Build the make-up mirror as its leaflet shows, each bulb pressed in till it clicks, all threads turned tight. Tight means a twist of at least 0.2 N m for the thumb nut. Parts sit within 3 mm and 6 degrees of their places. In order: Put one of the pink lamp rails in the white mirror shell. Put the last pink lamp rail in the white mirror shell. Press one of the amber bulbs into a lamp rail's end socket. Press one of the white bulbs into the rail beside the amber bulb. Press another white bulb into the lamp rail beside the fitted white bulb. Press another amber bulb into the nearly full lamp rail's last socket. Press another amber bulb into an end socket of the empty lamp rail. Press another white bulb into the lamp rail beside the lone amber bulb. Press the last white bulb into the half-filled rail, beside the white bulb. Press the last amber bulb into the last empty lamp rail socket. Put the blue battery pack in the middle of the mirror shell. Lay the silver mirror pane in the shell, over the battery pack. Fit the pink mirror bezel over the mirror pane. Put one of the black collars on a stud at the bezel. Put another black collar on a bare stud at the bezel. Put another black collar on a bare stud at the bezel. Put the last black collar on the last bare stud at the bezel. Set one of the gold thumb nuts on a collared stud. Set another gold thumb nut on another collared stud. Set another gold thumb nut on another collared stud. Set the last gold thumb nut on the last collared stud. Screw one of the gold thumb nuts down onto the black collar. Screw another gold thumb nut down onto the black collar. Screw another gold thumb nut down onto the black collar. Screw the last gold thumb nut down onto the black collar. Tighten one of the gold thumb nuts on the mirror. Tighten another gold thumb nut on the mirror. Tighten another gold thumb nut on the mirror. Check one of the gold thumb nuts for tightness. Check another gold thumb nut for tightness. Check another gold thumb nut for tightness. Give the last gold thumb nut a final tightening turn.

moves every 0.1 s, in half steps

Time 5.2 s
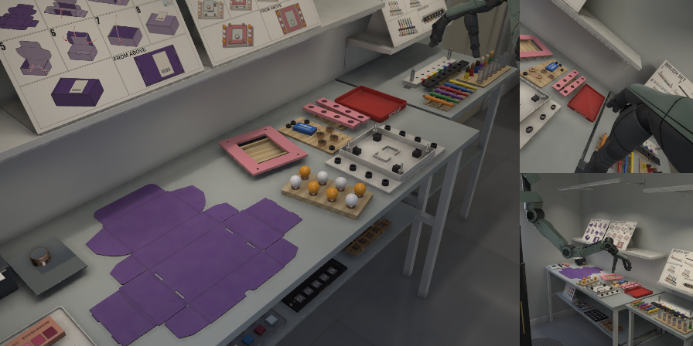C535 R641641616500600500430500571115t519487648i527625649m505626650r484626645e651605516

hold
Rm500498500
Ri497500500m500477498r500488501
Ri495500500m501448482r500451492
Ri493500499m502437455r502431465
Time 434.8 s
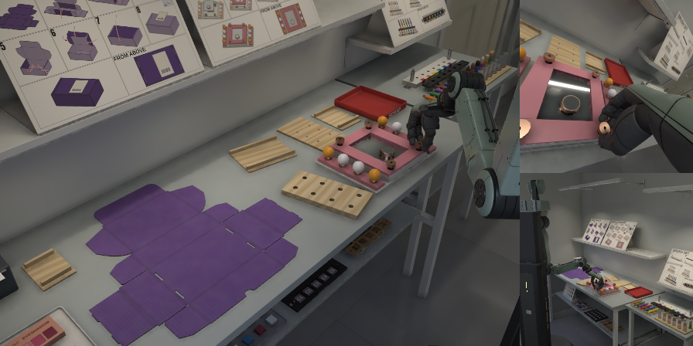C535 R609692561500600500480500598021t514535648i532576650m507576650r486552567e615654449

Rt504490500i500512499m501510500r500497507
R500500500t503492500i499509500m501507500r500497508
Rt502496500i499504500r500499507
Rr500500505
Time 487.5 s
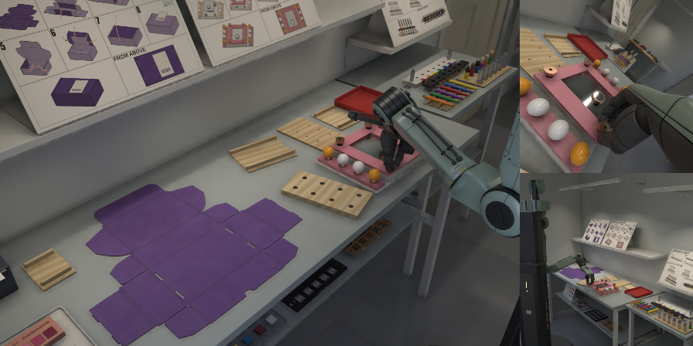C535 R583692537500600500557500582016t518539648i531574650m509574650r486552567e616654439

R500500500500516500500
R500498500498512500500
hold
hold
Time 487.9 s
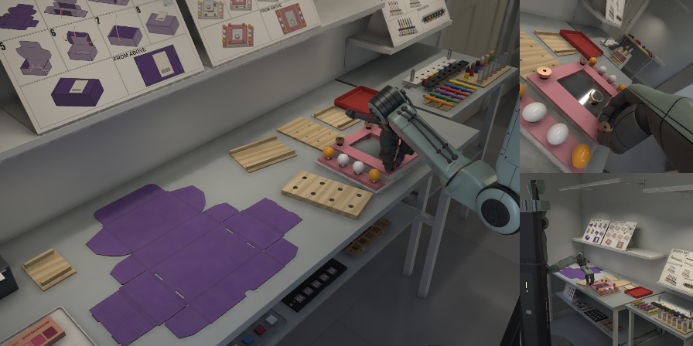C535 R583692537500600500562500579016t519539648i531574650m509574650r486552567e615654441

R500500500500508500500
R500500500500514500500
R500500500500516500500
R500500500500516500500
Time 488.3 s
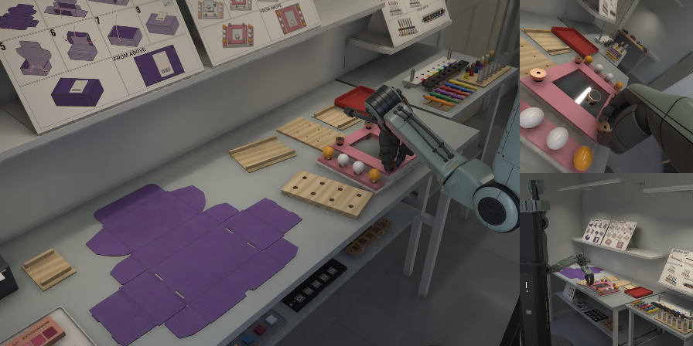C535 R583692537500600500568500573016t519539648i531574650m509574650r486552567e614654443

R500498500500512500500
hold
Rt512531488i497483494
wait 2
R500500502500508500500
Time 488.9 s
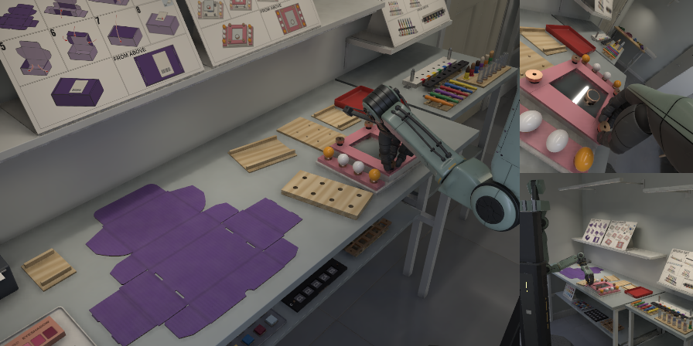C535 R583692537500600500571500571016t519539648i532574650m509574650r486552567e613654444

R500500502500516500500
R500500502500518500500
R500498502500516500500
R500498502500512500500
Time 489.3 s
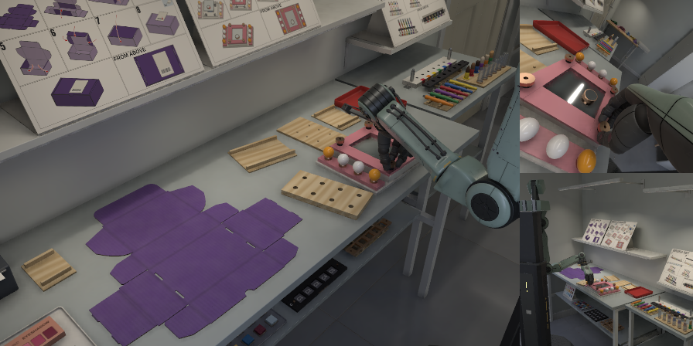C535 R583692537500600500578500563016t519539648i532574650m509574650r486552567e611654446

hold
hold
Rt510524492i497487496m499488495
Rt504508498i499496499m500496499
R500500500t500499500i500501500m500501500
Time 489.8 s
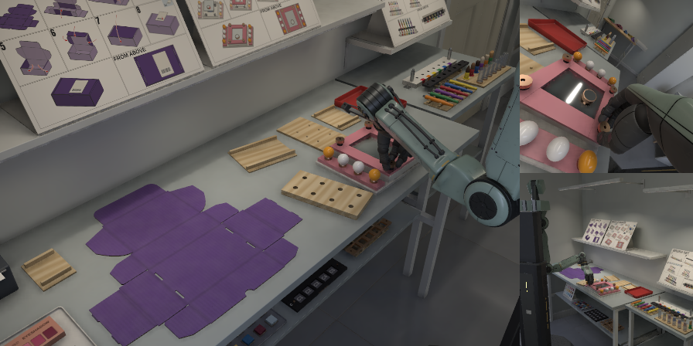C535 R583692537500600500579500562018t518538649i533574650m508575650r486552567e611654447

R500500500
Rt501500500i500501500
Rt501500500i500501500m500500499
Rt501498500i500503500m500503500
Rt501494500i499507500m500507500r500498503
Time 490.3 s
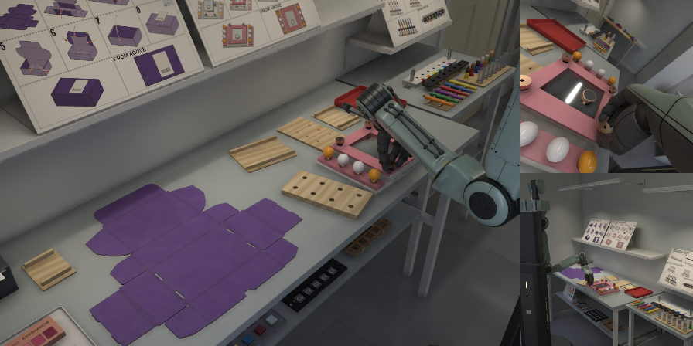C535 R583692537500600500579500561024t518535649i533578650m509578650r486552567e611654447

Rt502494500i498506500r501497507
Rt501497500i498502500m500503500r501497508
Rm500499500r500499507
Rm500499500r500500505
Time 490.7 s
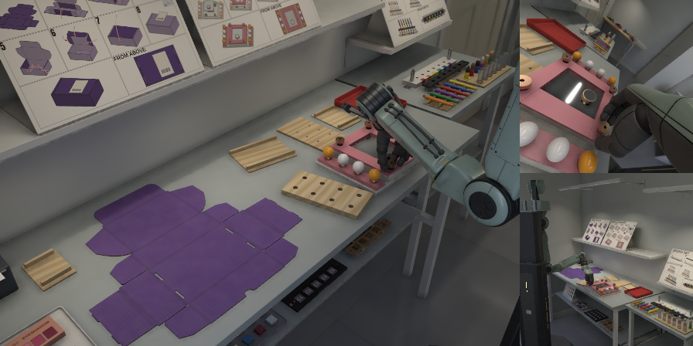C535 R583692537500600500579500561032t520530649i531581650m508582650r487549577e611654447

Rr500500504
hold
hold
R500500500500488500500
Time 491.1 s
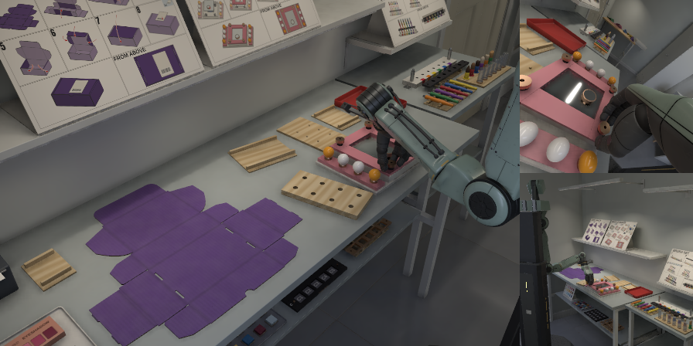C535 R583692537500600500579500562032t520530649i531581650m508581650r487548580e611654447

R500500500500476500500
R500500498500470500500
R500498500500468500500
R502500500500468500500
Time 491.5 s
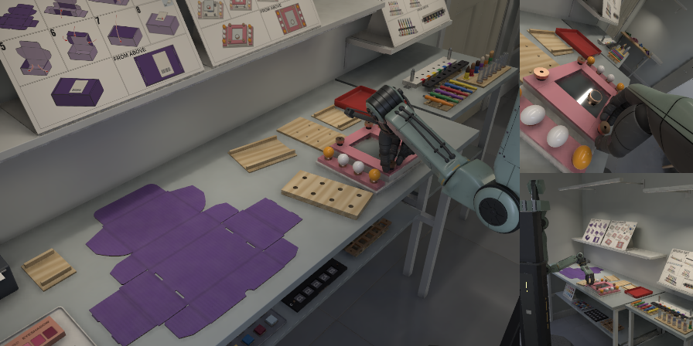C535 R583692537500600500562500578032t520531649i531581650m508581650r487548580e614654442

R500500500500466502500
R500500498500466500500
R502500500502468500500
R500500500502468500500
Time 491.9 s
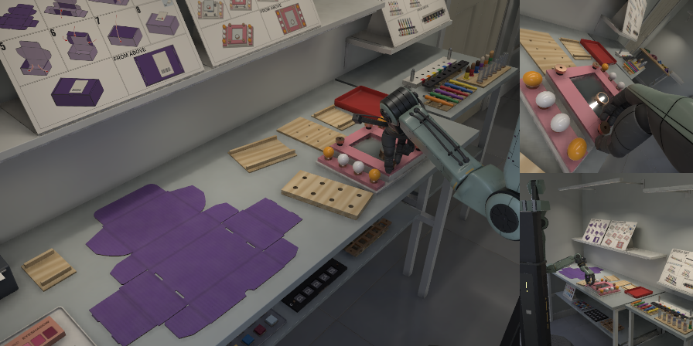C535 R583692537500600500540500592032t520531649i531581650m508581650r487548580e618654437

R500500500500466500500
R500500500500466500500
R502498500502468502500
R502500498500470502500
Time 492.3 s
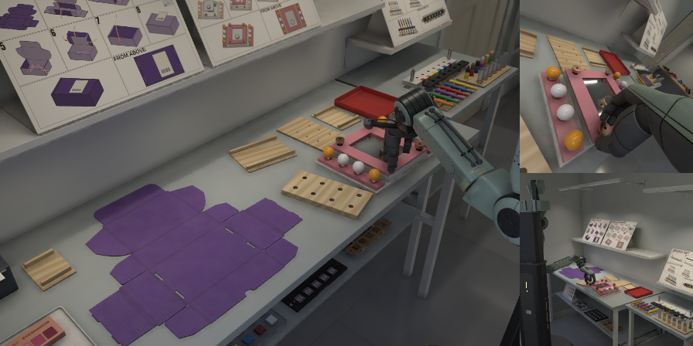C535 R583692537500600500516500599032t520531649i531581650m508581650r487548580e620654432

R500500500500474500500
R500500500502486500500
R500500500
R500500500500500500500
hold
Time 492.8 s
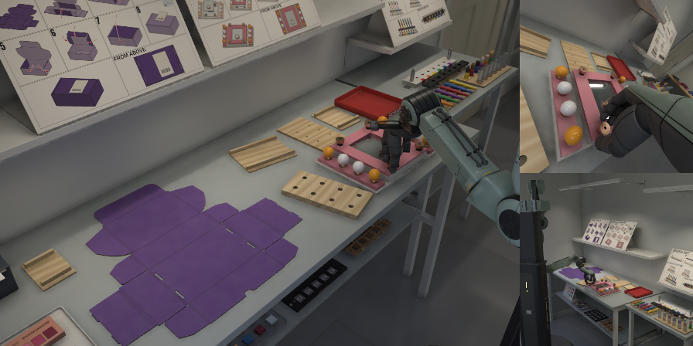C535 R583692537500600500507500600032t520531649i531581650m508581650r487548580e620653430

Rt500502500i500498500m500498500
Rt500505500i500494500m500495500
Rt500505500m500495500
Rt500505500i500494500m500495500
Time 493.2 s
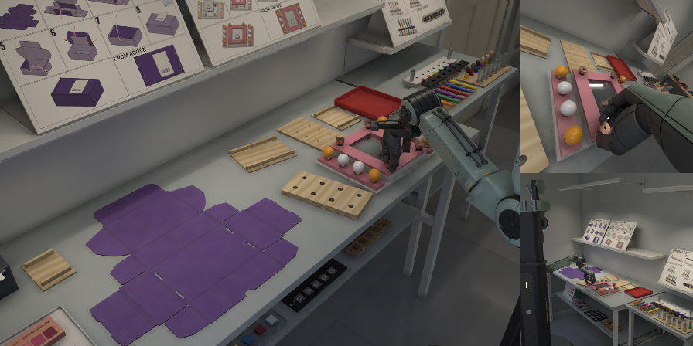C535 R583692537500600500507500600022t520535649i531576650m508577650r487548580e620653430

Rt500504500i500494500m500495500
Rt500500499i500498500m500499500
Rt501511497i499494498m499495498r500500498
Rt502523492i498489495m499490495r500500496
R500500498500502500500t503531488i497484494m499486493
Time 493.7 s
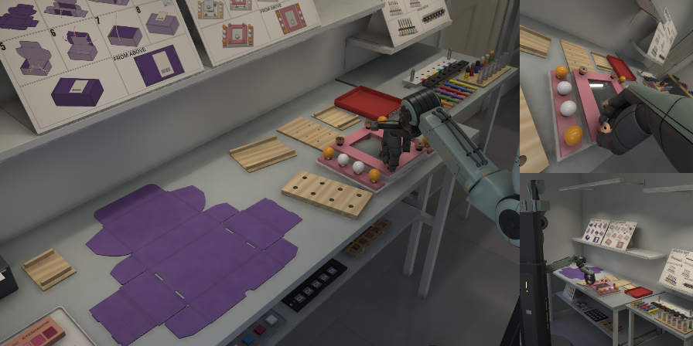C535 R583692537500600500507500600018t520537648i531574650m508574650r487549578e620653430

R500500500500512500500t503530489r500500496
R500500500500522500500m499486494r500500497
R500498500500526500500r500500497
R500498500500528500500r500501497
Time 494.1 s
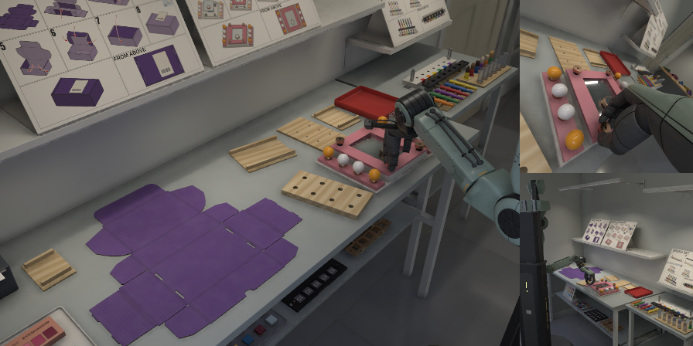C535 R583692537500600500520500598016t517538648i530573650m507574650r487549573e620654432

R502500500500528500500
R502500498500526500500t508530489i498486495r500501497
R502498498498516500500
R502498500498506500500t510529489r500501497
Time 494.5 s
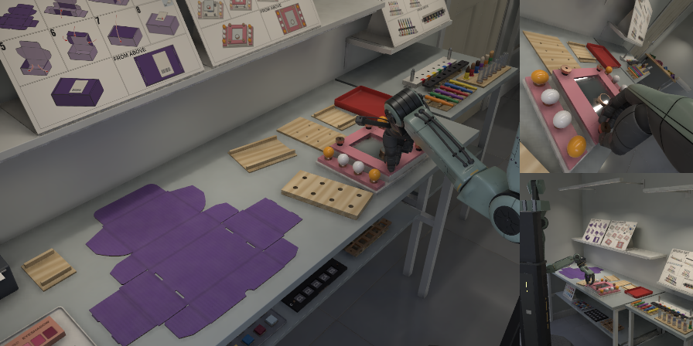C535 R583692537500600500536500593015t515539648i532572650m507574650r487550570e619654435

hold
hold
R502500500500508500500t511529489i496485494r500501499
R502500500500514500500
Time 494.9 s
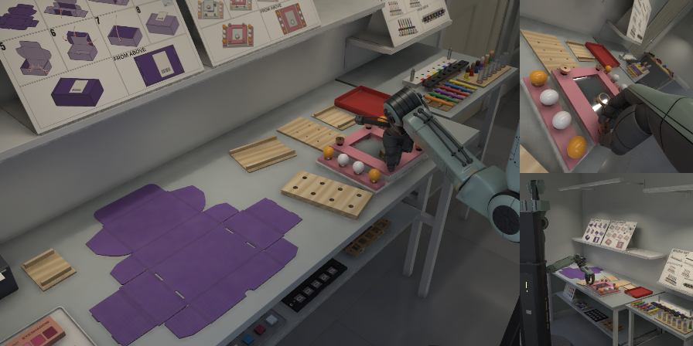C535 R583692537500600500539500592015t515539648i532572650m507574650r487551568e619654435

R502498500500516500500
R502498500500516500500
hold
Rt513530489m500485493
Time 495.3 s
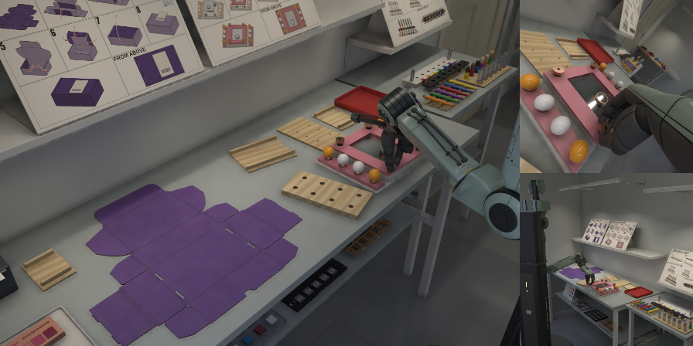C535 R583692537500600500547500588015t515539648i531572650m507574650r487552567e618654437

hold
hold
R500500500500500500500
Rt514530488
hold
